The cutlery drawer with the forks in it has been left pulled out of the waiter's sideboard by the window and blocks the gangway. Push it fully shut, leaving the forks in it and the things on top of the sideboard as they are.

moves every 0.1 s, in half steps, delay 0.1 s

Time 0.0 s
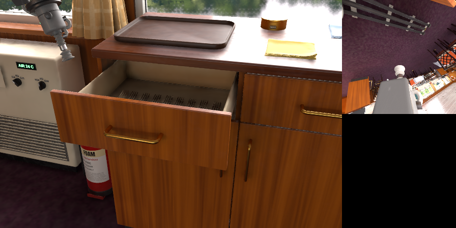C531 R453558396534588468592476531040e359478392

hold
R506506501506500499500
R514516503514502499500
R526532505523502498500
R539548509531502498500
R549556511535504498500
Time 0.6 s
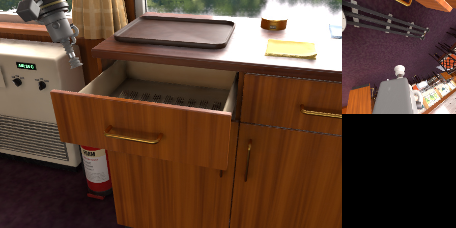C531 R457563397535591479592471526040e363478391

R551560510535504497500
R551562510535502497500
R551560512537502497500
R550562514537504497500
R552560514535504497500
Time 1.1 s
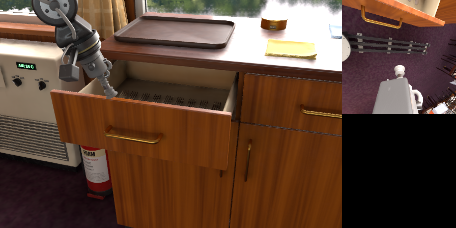C531 R471580400536593510592463512040e381484382

R552560516535502497500
R550562516537502497500
R550562516537502497500
R552560518537504497500
R551560520537504497500
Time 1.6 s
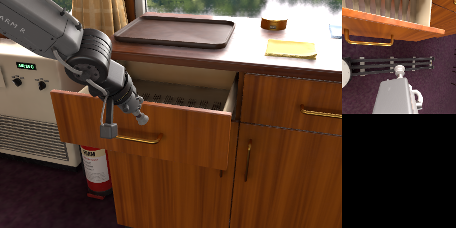C531 R485597404539584539591460496040e399500364

R551560522535504497500
R550558526536504495500
R549556532536502495500
R547552533535502497500
R540544538535502497500
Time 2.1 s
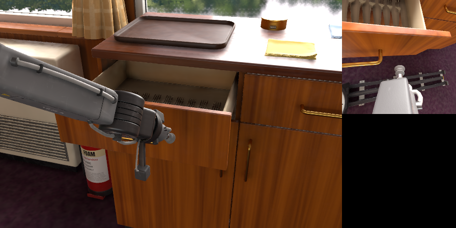C531 R499613411542565563590462479040e412531346

R528532534531502498500
R518518526523502498500
R509508518513502498500
hold
R500500502502500498500
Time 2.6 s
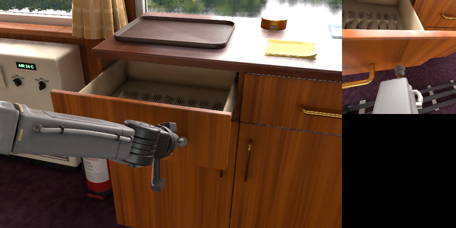C531 R505620418544551574589466470040e416554342

hold
hold
R501500506
R506500513
R510500524
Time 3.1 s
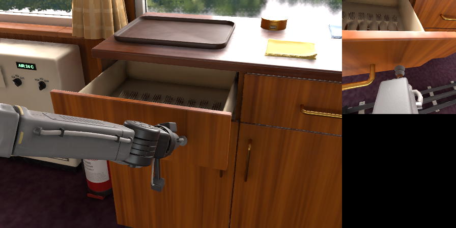C531 R505620419545550574589466470040e416555342

R512500535
R515500550
R520498567
R523498584
R527500593
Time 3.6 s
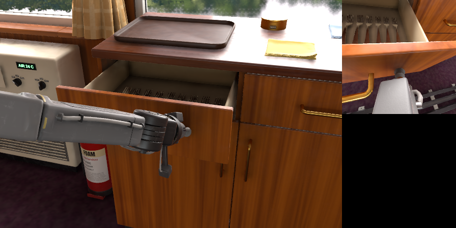C531 R510619432545550574589465470040e421556350

R528500597
R528500597
R528500599
R530498599
R527498593
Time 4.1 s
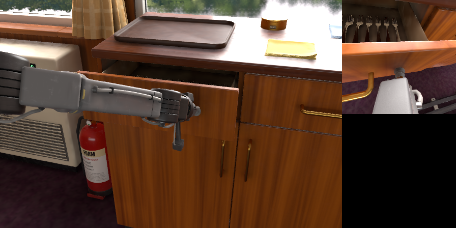C531 R518619457545550574589466470040e429559372

R525498584
R523500574
R519500563
R513500547
R509500536
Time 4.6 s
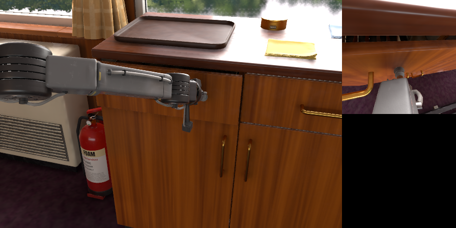C531 R524619476545550574589466470040e431565396

R507498526
R505498519
R504500513
R504500511
R502500509
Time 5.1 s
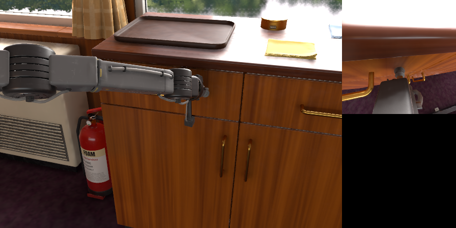C531 R525619482545550574589465470040e429569406

hold
hold
R496498491490500500500
R490494476480498500500
R486488457473496501500
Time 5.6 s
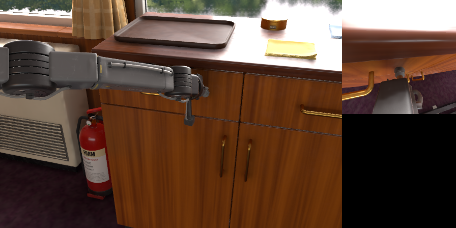C531 R525619481544553572589464472040e429567406

R483486442469494502500
R480482433465494502500
R480478433463496501500
R480476435465496502500e484414501
R481474437465494502500
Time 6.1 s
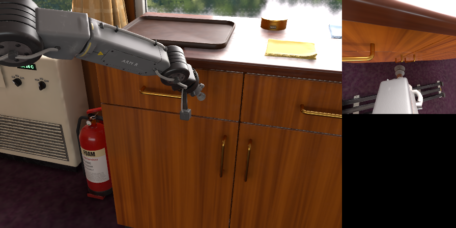C531 R520614464541573554590458488040e429546399

R483472442465494502500
R484472446467496502500
R487476459473496501500
R491484474482498501500
R494492489490498500500
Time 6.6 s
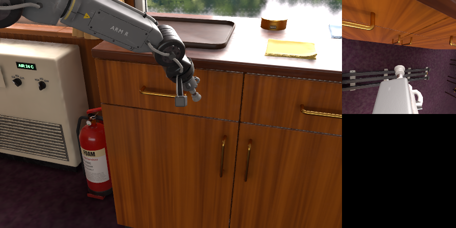C531 R516607450539586534590457504040e424529401

R498498498
hold
hold
hold
hold
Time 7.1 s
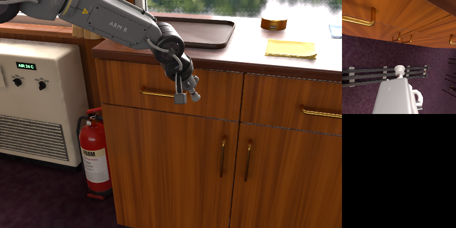C531 R515607449539587531590457506040e423527402

hold
hold
hold
hold
hold
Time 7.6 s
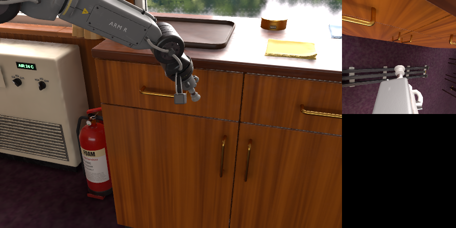C531 R515607449539587531590458506040e423527402

hold
hold
hold
hold
hold
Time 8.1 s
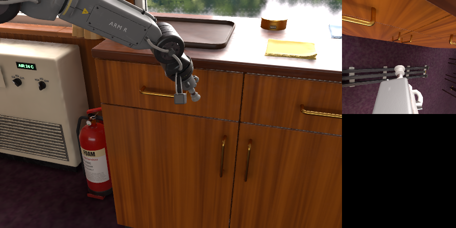C531 R515607449539587531590458506040e423527402

done
